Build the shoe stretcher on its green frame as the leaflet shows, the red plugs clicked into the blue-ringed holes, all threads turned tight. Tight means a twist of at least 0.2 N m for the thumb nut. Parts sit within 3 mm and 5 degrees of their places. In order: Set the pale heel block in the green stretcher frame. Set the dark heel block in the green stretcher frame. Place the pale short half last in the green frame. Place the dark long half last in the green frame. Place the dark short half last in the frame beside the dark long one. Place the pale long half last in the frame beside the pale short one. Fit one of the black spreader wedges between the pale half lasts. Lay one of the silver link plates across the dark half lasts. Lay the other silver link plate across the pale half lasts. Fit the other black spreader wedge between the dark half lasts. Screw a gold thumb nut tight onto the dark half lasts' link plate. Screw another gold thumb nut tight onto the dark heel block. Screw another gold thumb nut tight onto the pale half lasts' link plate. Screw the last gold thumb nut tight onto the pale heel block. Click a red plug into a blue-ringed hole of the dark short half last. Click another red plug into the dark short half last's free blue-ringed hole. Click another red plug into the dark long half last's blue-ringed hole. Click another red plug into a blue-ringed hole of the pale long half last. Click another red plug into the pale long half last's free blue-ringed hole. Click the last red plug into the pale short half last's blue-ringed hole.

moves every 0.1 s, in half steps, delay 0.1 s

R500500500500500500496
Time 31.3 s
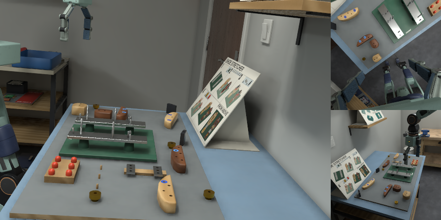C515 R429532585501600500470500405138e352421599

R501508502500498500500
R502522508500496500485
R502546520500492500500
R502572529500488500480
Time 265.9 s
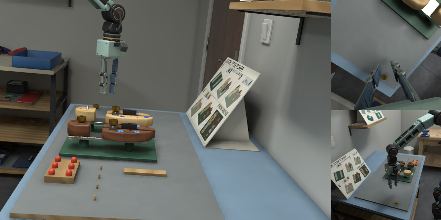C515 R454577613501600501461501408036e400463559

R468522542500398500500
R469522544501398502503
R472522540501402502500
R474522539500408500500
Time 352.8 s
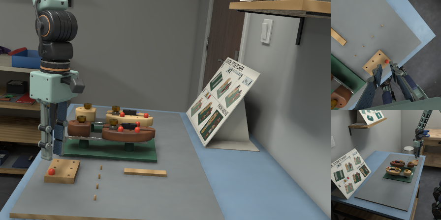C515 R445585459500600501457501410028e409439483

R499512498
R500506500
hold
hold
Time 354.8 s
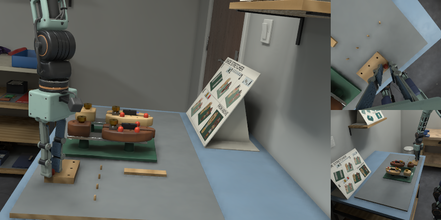C515 R446594459501600500457500410014e415444479

hold
hold
hold
hold
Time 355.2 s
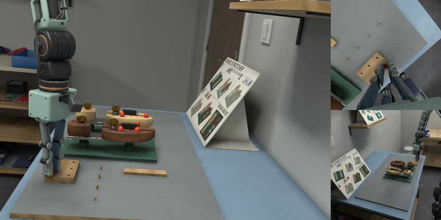C515 R446594459501600500457500410013e415444479

R500486500
R502470504
R509450520500506500500
R518438541501512502500
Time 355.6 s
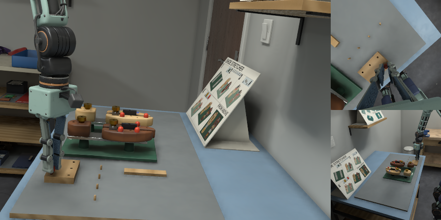C515 R446589459502600500457501410013e411440483

R530436568499518503500
R540444590498522501500
R545456603498526501500
R547466607500526500500
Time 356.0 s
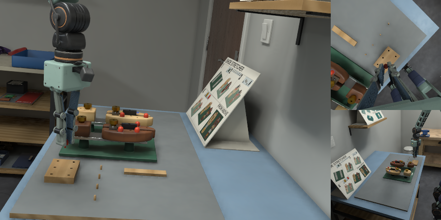C515 R453576476501600499444500417013e405435499

R550472607502528499500
R550476607502528499500
R551478609500528500500e501512568
R548480608500528500500e502516567
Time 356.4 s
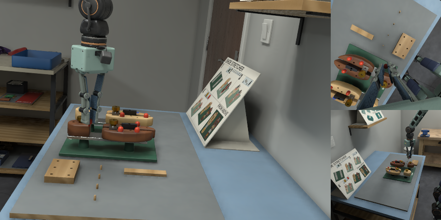C515 R463570499501600499428500431013e404436513

R549482610502528499500
R549482610502528499500
R551484609502528499500
R549490610502528499500
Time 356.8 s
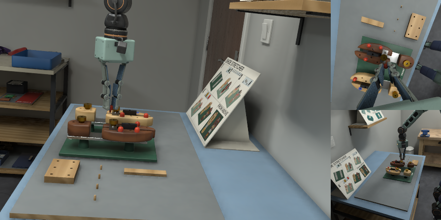C515 R473566524500600499415500447013e405441527

R549496610501528497500
R550502607501528497500
R542512593502524499500
R535524577502520499500
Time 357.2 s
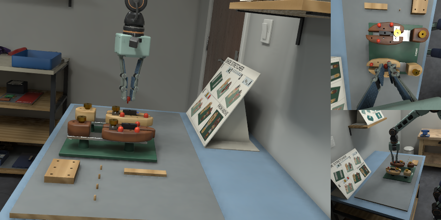C515 R483565548501600499406500466013e409451539

R524532553502512499500
R515534531502508499500
R507530512
R504522503
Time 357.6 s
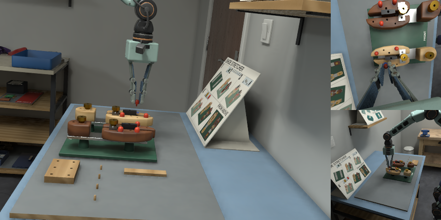C515 R487572558500600500403500475013e413459543

R502512499
R499506498
hold
R500502500
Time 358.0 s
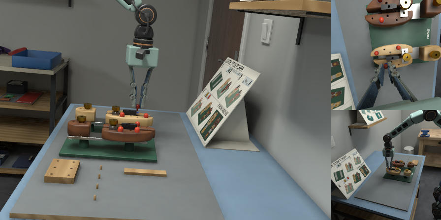C515 R487574558501600500403501475013e413459543

hold
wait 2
R498502501
R498504505
R498506505
